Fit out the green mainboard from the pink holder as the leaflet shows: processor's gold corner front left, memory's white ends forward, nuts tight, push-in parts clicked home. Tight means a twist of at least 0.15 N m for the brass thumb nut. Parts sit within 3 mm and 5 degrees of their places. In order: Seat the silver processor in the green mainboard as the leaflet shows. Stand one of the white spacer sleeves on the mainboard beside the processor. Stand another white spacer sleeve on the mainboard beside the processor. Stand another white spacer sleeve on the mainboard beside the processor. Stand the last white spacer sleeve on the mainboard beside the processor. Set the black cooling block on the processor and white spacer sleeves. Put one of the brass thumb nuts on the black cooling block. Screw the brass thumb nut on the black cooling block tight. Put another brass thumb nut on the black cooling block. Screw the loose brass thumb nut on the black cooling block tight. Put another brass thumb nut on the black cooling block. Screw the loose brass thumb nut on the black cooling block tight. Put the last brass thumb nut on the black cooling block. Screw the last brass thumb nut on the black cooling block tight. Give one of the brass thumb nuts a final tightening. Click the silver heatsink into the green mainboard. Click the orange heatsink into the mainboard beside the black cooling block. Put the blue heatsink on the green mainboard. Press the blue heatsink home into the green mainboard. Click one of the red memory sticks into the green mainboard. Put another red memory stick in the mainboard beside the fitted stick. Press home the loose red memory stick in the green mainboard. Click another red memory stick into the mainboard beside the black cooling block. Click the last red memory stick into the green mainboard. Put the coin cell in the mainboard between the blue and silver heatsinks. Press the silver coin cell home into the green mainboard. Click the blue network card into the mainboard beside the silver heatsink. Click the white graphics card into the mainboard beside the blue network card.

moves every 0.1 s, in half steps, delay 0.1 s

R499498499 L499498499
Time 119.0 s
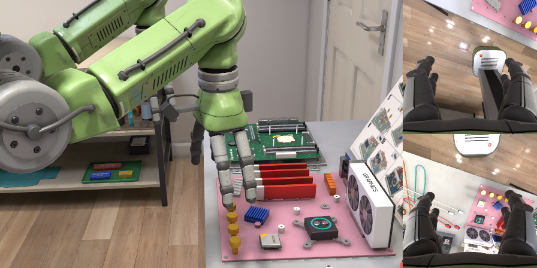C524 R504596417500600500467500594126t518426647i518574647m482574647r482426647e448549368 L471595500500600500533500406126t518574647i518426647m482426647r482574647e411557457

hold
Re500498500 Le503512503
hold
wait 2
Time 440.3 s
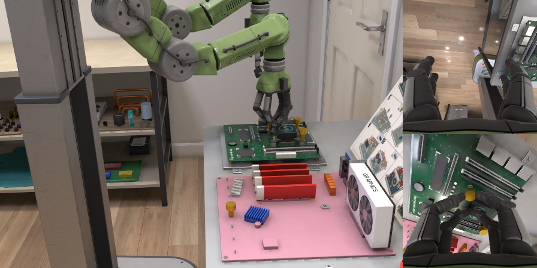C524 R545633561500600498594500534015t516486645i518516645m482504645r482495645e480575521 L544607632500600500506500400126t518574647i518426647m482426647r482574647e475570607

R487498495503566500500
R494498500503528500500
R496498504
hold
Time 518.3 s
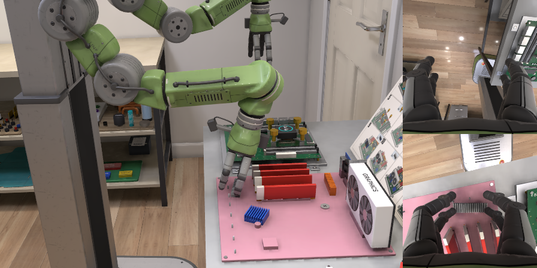C524 R513643497473596505518500598034t518474645i518524644m482538647r482463647e452579500 L544607632500600500506500400126t518574647i518426647m482426647r482574647e476571608

Rt500514495i500480492m500457484r500543484
Rt500481508i500527511m500491500r500509500
Rt500480507i500529511m500490499r500510499
Rt500484505m500488500r500511500
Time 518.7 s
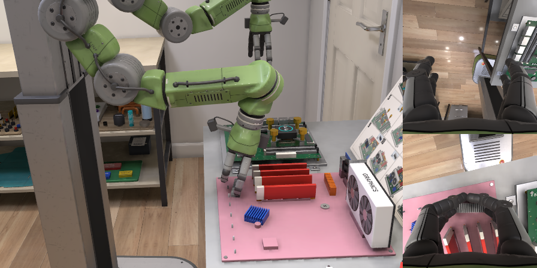C524 R513643497474596505518500598003t518486642i518505639m482538647r482463647e452579500 L544607632500600500506500400126t518574647i518426647m482426647r482574647e476571608

Rm500487499r500513499
Rm500485498r500514498
R497502500m500484498r500516498
R496492498m500483497r500517497
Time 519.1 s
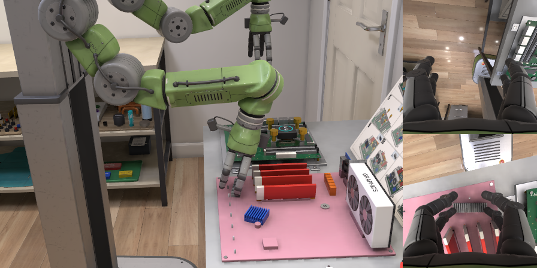C524 R513643497474596505518500598043t518470647i518530646m482537647r482463648e452579500 L544607632500600500506500400126t518574647i518426647m482426647r482574647e476571608

R496482498m500482497r500519497
R499484499m500480496r500520496
Rm500479496r500521496
Rm500478496r500523495
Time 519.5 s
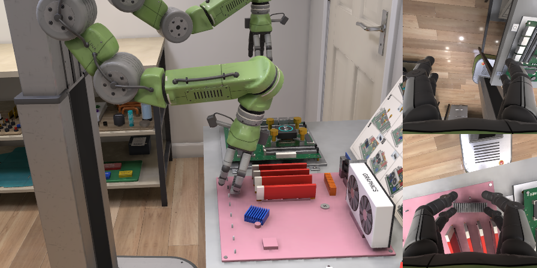C524 R512640497473596505518500598044t518470647i518530646m482537648r482463648e452578500 L544607632500600500506500400126t518574647i518426647m482426647r482574647e476571608

Rm500476495r500524495
R499496501m500475494r500525494
R500484511500498500500m500474494r500527494
R502474528m500473493r500528493
R506474560500496500500m500471493r500529492
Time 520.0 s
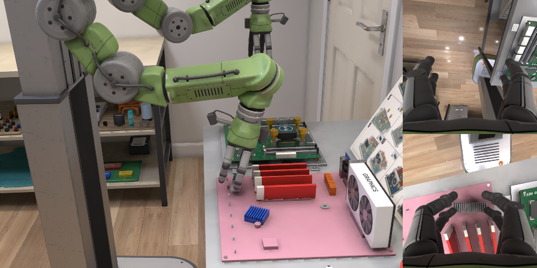C524 R513638499473596504517500599044t518470647i518530646m482537648r482463648e452577500 L544607632500600500506500400126t518574647i518426647m482426647r482574647e476571608

R510482591501494499500m500470492r500530492
R512488608501490499500m500469491r500531491
R514488612500490500500m500468490r500533490
R515488617500490500500m500467490r500534490
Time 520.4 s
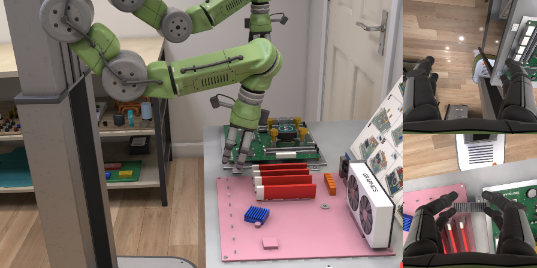C524 R515635517474596503512501599044t518470647i518530646m482537648r482463648e455577502 L544607632500600500506500400126t518574647i518426647m482426647r482574647e476571608

R513490615501490499500m500466489r500535489
R513490615503488497500m500464488r500536488
R513488615503490497500m500463488r500537487
R514488612501490499500m500462487r500538487
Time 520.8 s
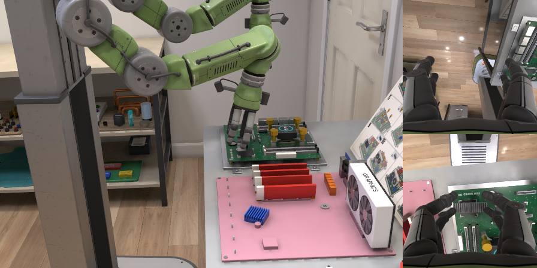C524 R519633541474597500504501600044t518470647i518530646m482537648r482463648e463577508 L544607632500600500506500400126t518574647i518426647m482426647r482574647e476571608

R512490605501492499500m500461486r500539486
R510500585501494499500m500460485r500540485
R510510564r500541485
R506518536503498500500m500459485r500542485
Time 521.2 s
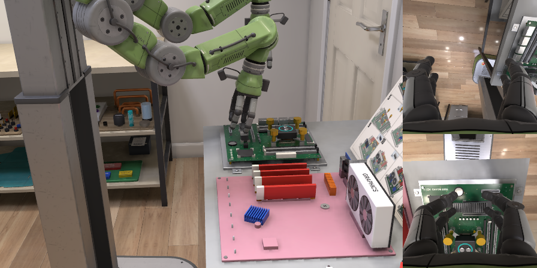C524 R522633562474597498498502600044t518470647i518530646m482537648r482463648e474575520 L544607633500600500506500400126t518574647i518426647m482426647r482574647e476571608

R501520513m500458485
R499516499m500457484r500543484
Rr500544484
Rm500456484
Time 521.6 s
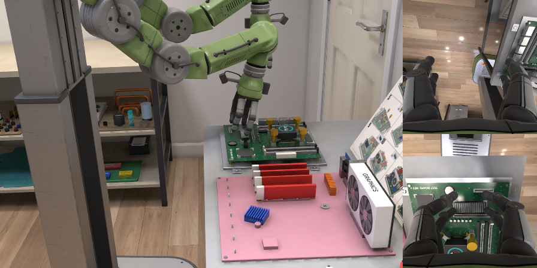C524 R522636564474597498498501600044t518470647i518530646m482537648r482463648e475576521 L544607632500600500506500400126t518574647i518426647m482426647r482574647e476571607

hold
hold
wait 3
R499504499501502501500
R499512499
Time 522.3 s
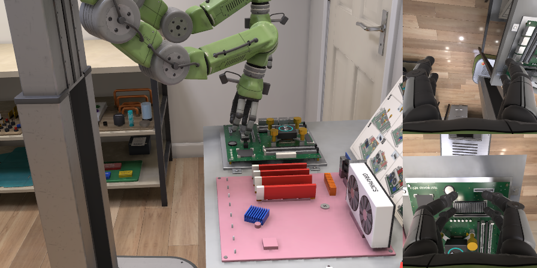C524 R522636564474597499498501600044t518470647i518530646m482537648r482463648e475576521 L544607632500600500506500400126t518574647i518426647m482426647r482574647e476571608

R499516499501502501500
R499516499
R500516497
R499524496
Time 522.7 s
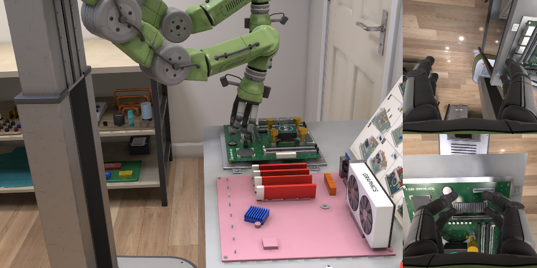C524 R522638564473596500499500600044t518470647i518530646m482537648r482463648e475576521 L544607632500600500506500400126t518574647i518426647m482426647r482574647e476571608

R500530497
R502534496
hold
hold
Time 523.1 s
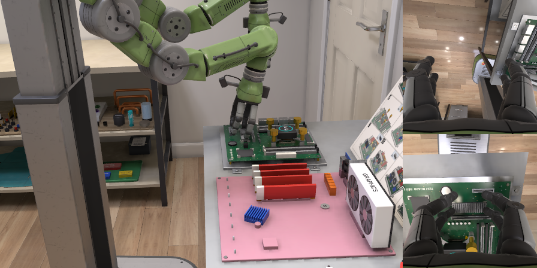C524 R522639565475597500499500600044t518470647i518530646m482535647r482460647e476576521 L543607632500600500506500400126t518574647i518426647m482426647r482574647e476571608

hold
R500520492
R500510492
R500500494
